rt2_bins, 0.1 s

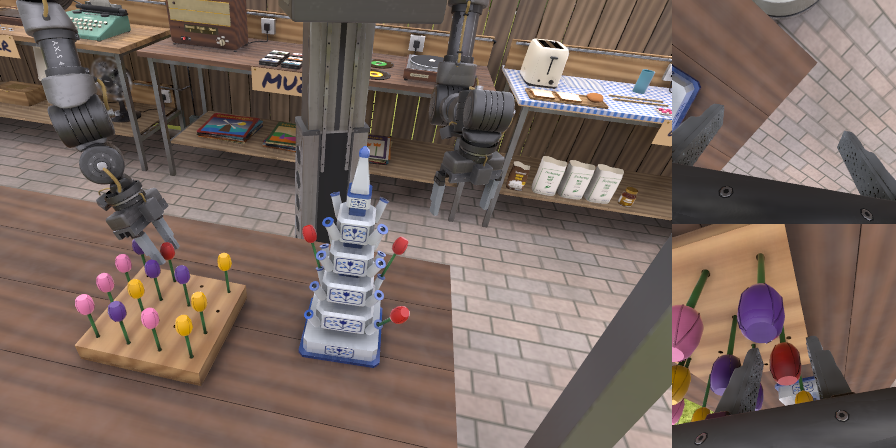R 345 -483 119, 24 38 -89, -87 49 -3, 43. L 440 125 222, 0 0 -100, 0 100 0, 110. Camera 1062 -361 691, -76 26 -59, 27 96 7

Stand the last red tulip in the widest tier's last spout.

0 128 128 128 128 128 128 205 128 128 128 128 128 128 0
